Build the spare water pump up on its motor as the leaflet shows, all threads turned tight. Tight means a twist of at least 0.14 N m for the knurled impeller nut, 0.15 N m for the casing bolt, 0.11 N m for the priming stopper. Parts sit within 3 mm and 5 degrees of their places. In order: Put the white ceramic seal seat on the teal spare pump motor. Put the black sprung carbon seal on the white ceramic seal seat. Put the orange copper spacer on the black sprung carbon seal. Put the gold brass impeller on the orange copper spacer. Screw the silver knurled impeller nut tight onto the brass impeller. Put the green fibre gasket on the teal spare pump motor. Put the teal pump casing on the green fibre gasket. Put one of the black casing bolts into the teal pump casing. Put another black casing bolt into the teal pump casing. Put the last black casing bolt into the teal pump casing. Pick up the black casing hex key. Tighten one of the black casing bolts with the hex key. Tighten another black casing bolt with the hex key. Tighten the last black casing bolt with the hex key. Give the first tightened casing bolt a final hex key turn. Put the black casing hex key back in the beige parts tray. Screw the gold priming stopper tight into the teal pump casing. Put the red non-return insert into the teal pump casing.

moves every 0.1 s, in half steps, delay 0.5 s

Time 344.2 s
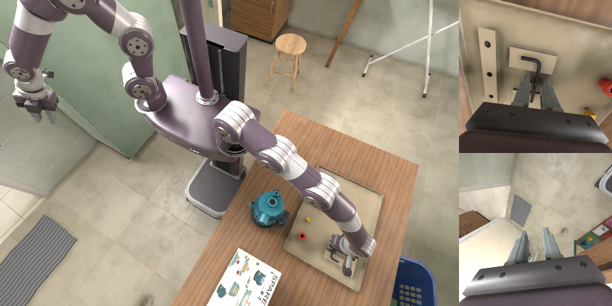C563 R331648361460591487590542512030e409558387 L605748262500600500413500549024e561646294

L416434450501486502500
L403432442501484502500
L398434441501484502500
L398432441501482502500
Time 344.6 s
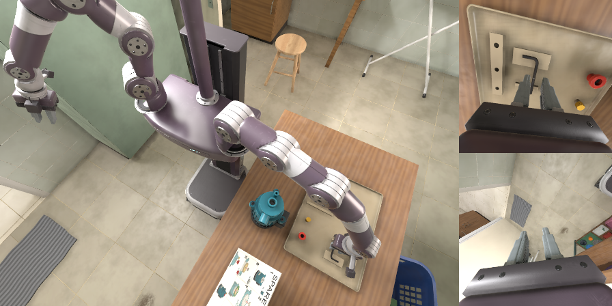C563 R331648361459591487590542512030e409558387 L602737260501600499412501547024e561632292

L399434443499484503500
L400434442499484503500
L399436443499484503500
L399436443501484502500
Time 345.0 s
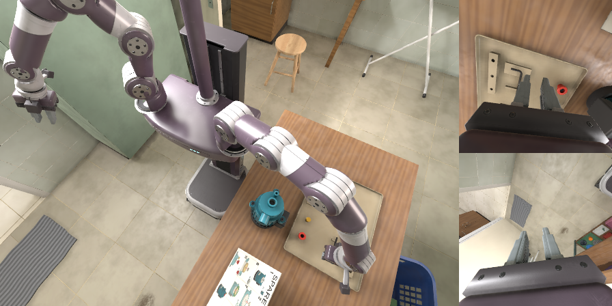C563 R331648360459591487590542512030e409558387 L584724249501600500407501537024e551615284

L405438445501484502500
L416444450498486501500
L430452460498488501500
L452468475499492503500
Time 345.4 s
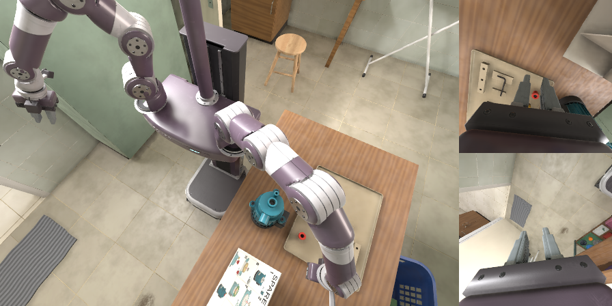C563 R331648360459591487590542512030e409558387 L564710237501600500403501525024e537603278

L478484488
hold
L501498502500500500500
hold
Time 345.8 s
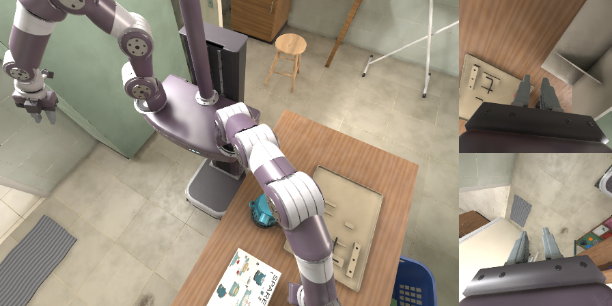C563 R331648360460591487590542512030e409558387 L547699226501600500401501515024e526597276

hold
B497500500
B489500500
B478501499
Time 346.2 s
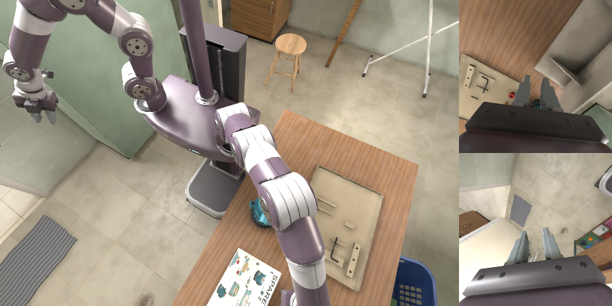C563 R331648360460591487590542512030e409558387 L544698225500600500401500514024e524596275

B466501499
B455501499
B446501499
B439501499
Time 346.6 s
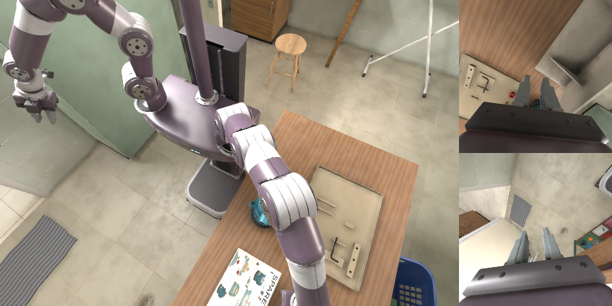C563 R332649362460591488590542512030e410558388 L545698226501600500401501514024e525596277

B435501499
B433502499
B432502499
B434501499
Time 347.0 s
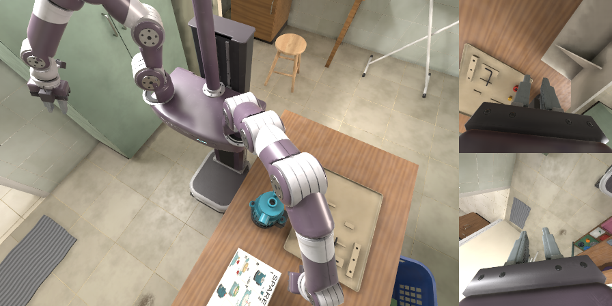C563 R342648380459591488590542511030e420558404 L555698244500600500401500514024e534596292

B438501498
B446501499
B453501499
B463501499
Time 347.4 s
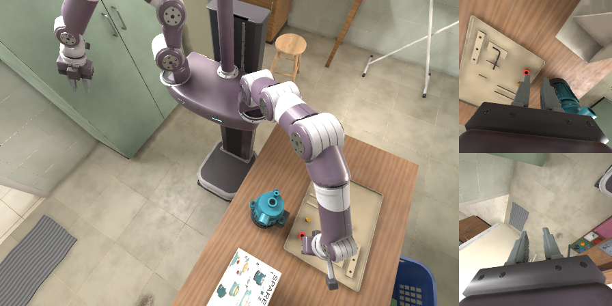C563 R356648405460591488590542511030e433558427 L569698268500600500401500515024e547596315

B474501499
B487500500
hold
hold
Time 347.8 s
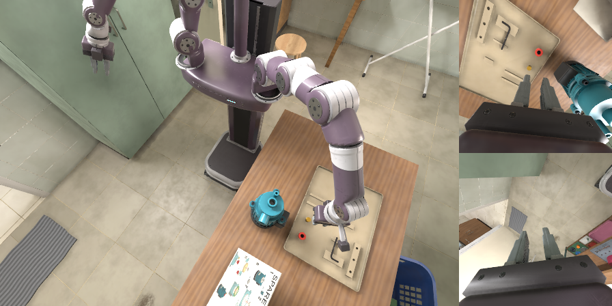C563 R367648423459590487590542511030e445558448 L579697285500600499401500515024e559596335

hold
hold
hold
hold
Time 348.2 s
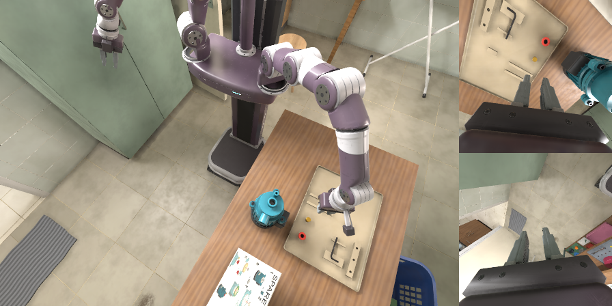C563 R370648429459591488590542510030e449558454 L582698291500600500401500515024e562596341

hold
hold
L499524503500500500508
L502552503
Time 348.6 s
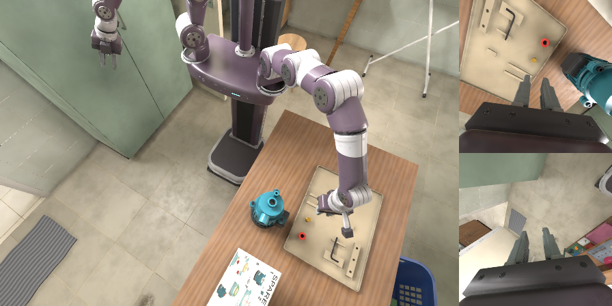C563 R370648428459591488590542511030e449558454 L582698290500600500401500515024e562596341

L503578505
L503592505
L502598503
L502590503
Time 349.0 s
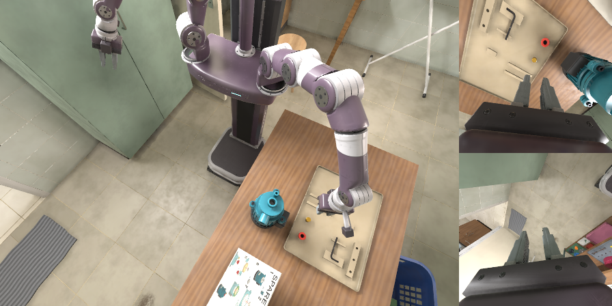C563 R370648428459591488590542511030e449558454 L582701290500600500401500515032e562597341

L501576504
L501560504
L501544502
L501534502
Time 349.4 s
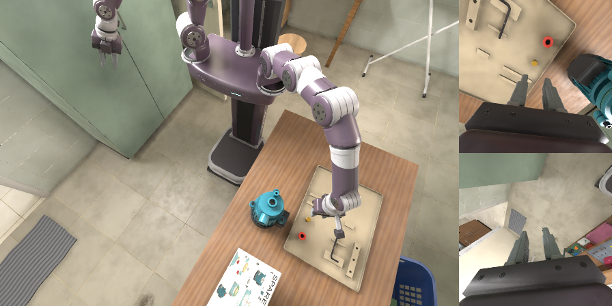C563 R370648428459591488590542511030e449558454 L583718291500600500401500515032e564611337

L499518503
hold
hold
hold
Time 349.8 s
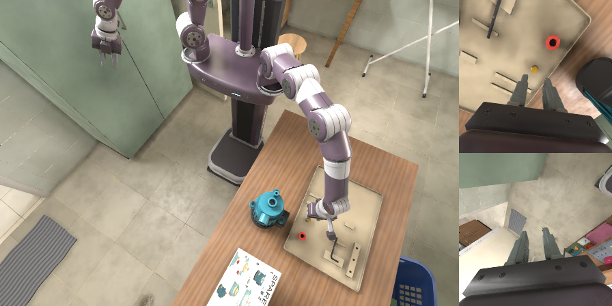C563 R370648428459591488590542511030e449558454 L583731291500600500401500515032e565622335

hold
hold
L501496502
hold
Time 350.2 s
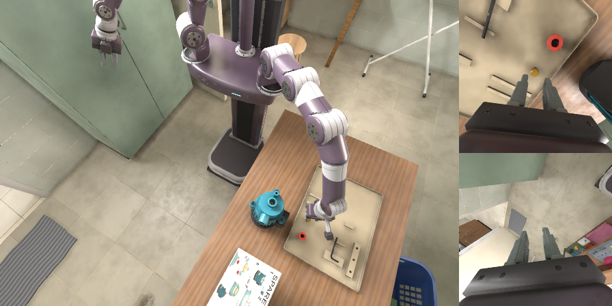C563 R370648428459591488590542511030e449558454 L583734291500600500401500515032e565624335

hold
L499498503
hold
L499502503
L501518502
L501536502
L500542500
L500536500
L500528500
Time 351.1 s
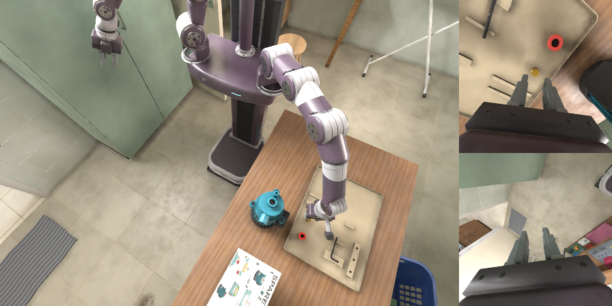C563 R370648428459591488590542511030e449558454 L583734291500600500401500515032e565625335

L499522503
L499518503
L499514503
hold
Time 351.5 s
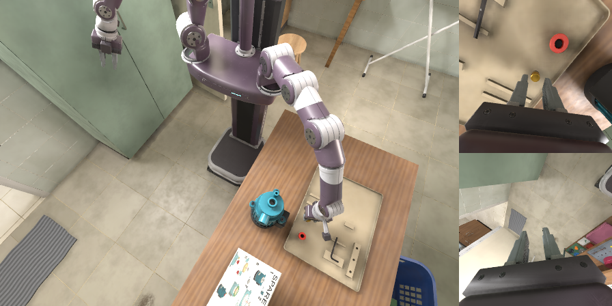C563 R370648428459591488590542511030e449558454 L583742291500600500401500515032e566633334

hold
hold
L498498501500500500468
hold
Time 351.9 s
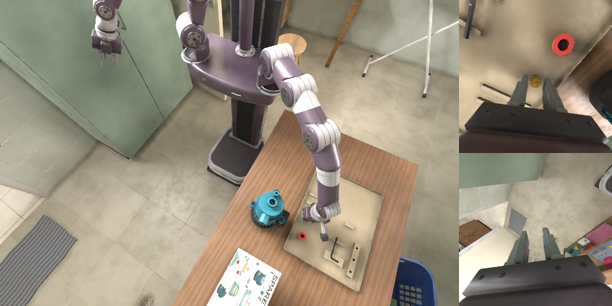C563 R370648428459591488590542511030e449558454 L583747291500600500401500515032e565638335

hold
hold
hold
hold
hold
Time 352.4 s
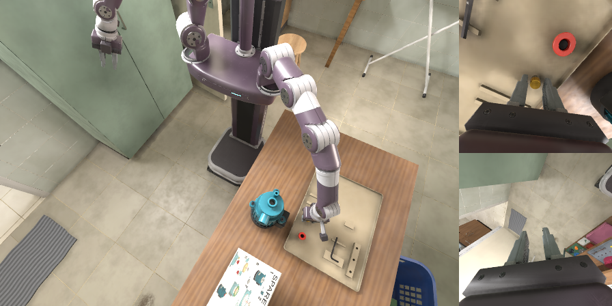C563 R370648428459591488590542511030e449558454 L583747291500600500401500515019e565638335

hold
L499490503
L499478503
L499464503
L499454503
L493440504
L482424510501502502500
L468406517501504502500
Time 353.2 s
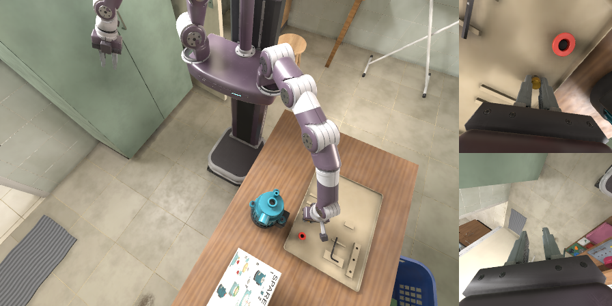C563 R370648428459591488590542511030e449558454 L583746291500600500401500515018e565636335

L455392523501506502500
L447382526500506500500
L441382527503508501500
L435386532503508501500
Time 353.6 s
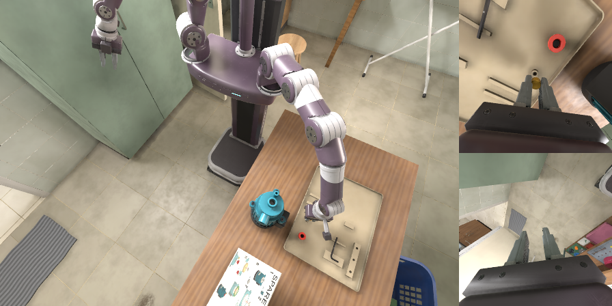C563 R370648428459591488590542511030e449558454 L581732292500600499401500516018e565623335

L429394534503508501500
L424400537503506501500
L422414538504506502500
L427428535502506503500
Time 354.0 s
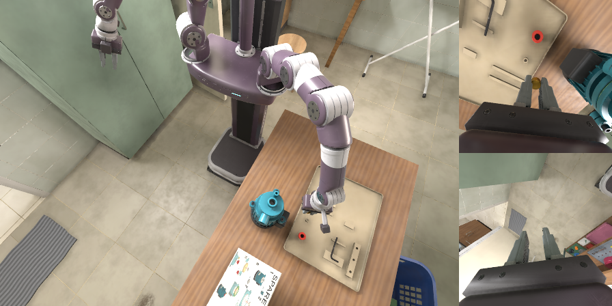C563 R370648428459591488590542511030e449558454 L571711296501600499402501520018e558599339

L438446530
L451462524501504502500
L463474517
L476482511
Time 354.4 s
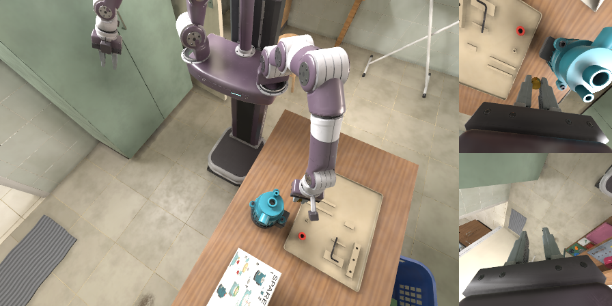C563 R370648429459591488590542511030e449558454 L554689303501600499403501526018e548581349

hold
hold
L501498502
hold
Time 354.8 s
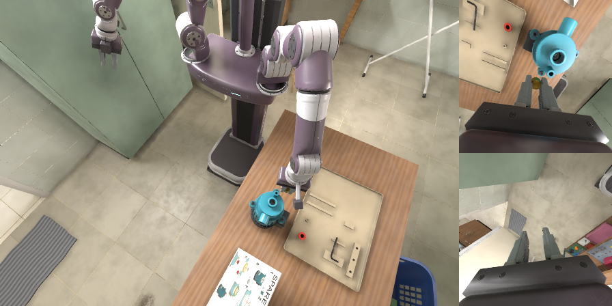C563 R370648429459591488590542511030e449558454 L546682307500600500404500528018e542573355

L493498497
L481500489
L474502486
L477504487
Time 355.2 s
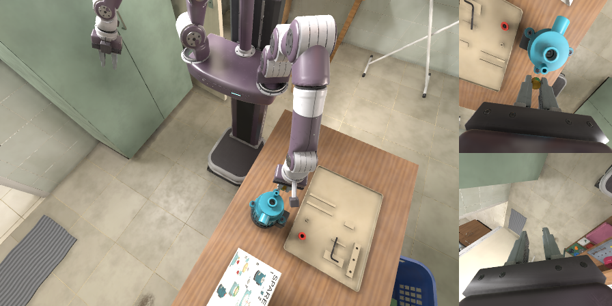C563 R370648428459591488590542511030e449558454 L544681308500600500404500528018e541573355

L484506491
L493508497
L498508501
L501508502
L501508502
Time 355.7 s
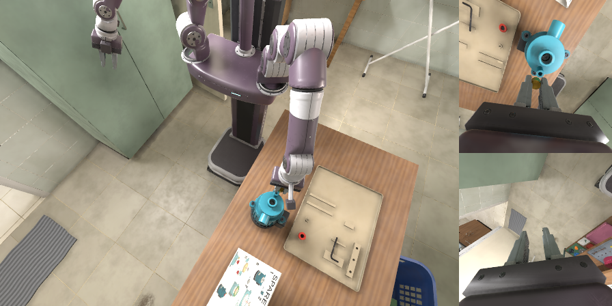C563 R370648428459591488590542511030e449558454 L540682305500600500404500528018e539574354

L501506502
L501504502
hold
hold
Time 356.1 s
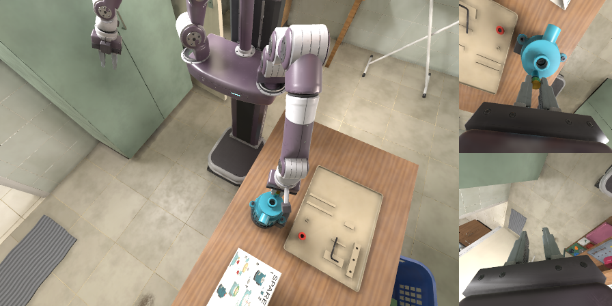C563 R370648428459591488590542511030e449558454 L539684304500600500404500528018e538576352

hold
L500502500500546500500
L500502500499592498500
L500502500499614498500
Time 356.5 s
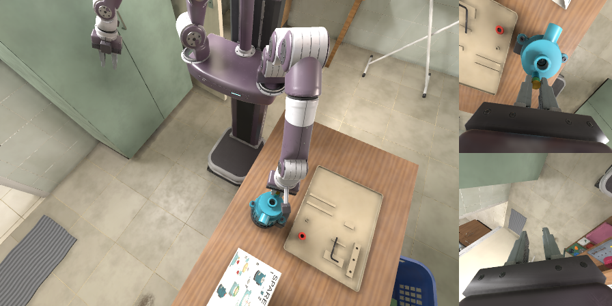C563 R370648429459591488590542511030e449558454 L539685304500600500404500528018e538576352

L500502500499616498500
L500502500499616498500
L500502500499616498500
L500502500499618498500
L498502501499616498500
